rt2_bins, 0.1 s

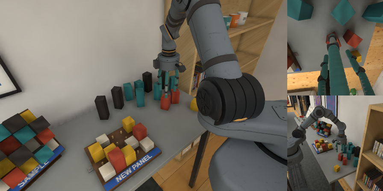R 538 -100 116, 0 0 -100, 61 -79 0, 72. Base. Camera 89 398 557, 65 -49 -57, -63 -77 -5

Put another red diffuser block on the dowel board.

0 128 128 127 128 128 128 111 128 128 128
